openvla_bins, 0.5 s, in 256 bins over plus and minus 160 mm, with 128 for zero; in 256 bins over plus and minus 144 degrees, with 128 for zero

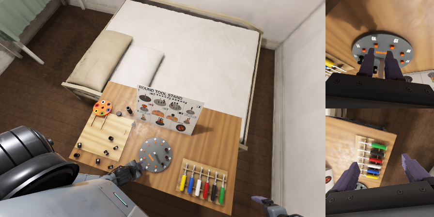R 402 429 576, 0 36 93, 12 93 -36, 94. L -128 352 857, 33 14 93, -53 -79 31, 26. Base. Camera 1011, 0 -36 -93

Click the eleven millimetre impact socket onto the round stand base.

128 128 128 128 128 128 255 46 131 129 115 108 143 71 128 128 128
